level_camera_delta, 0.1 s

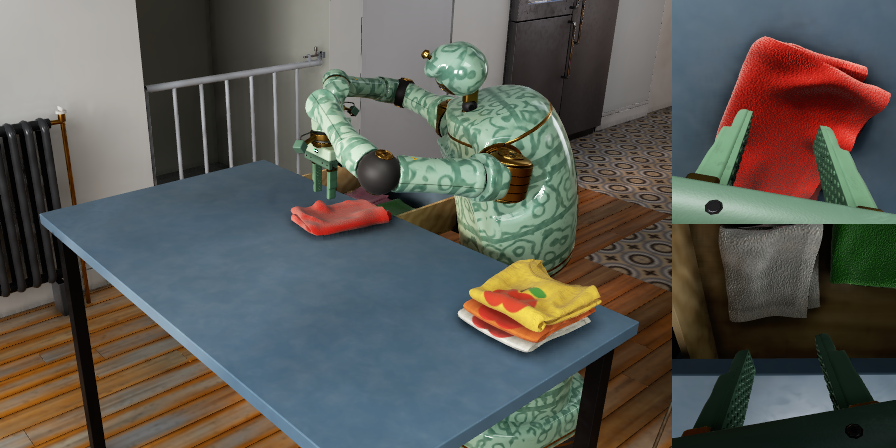R -22 692 2126, -11 99 -12, 80 2 -60, 49. L -26 651 1714, -1 100 1, -56 -1 83, 50. Base. Camera 1553, 0 40 92, 100 0 0

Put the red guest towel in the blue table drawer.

R501488479505482497500 L500501498500501500500 B500500500
